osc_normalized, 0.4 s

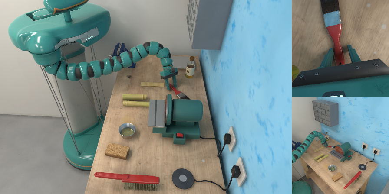R 557 407 898, 42 -7 -91, -15 -99 0, 46. Camera 1307 -485 1845, -56 49 -67, 66 75 0

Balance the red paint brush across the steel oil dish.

[0.004, 0.006, -0.006, -0.002, 0.002, 0.044, 0.89]
